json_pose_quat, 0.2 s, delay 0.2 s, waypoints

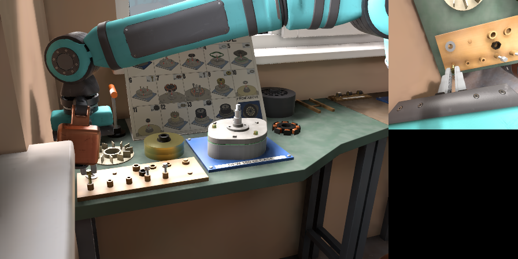R 920 76 61, 0 0 -100, -90 -44 0, 9. Base. Camera 611 690 396, 14 -92 -36, -99 -14 -1
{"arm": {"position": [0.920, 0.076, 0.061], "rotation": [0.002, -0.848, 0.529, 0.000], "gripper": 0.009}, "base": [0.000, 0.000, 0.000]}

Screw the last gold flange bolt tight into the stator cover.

{"arm": {"position": [0.864, 0.031, 0.104], "rotation": [0.001, -0.848, 0.530, 0.003], "gripper": 0.000}, "base": [0.001, 0.000, 0.000]}
